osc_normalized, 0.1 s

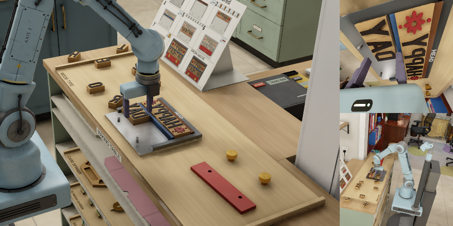R 435 -74 53, 0 1 -100, 100 0 0, 60. Camera -199 -1320 860, 43 75 -51, 88 -48 3

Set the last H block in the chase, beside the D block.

[-0.003, 0.083, 0.058, 0.000, 0.000, 0.034, -0.66]
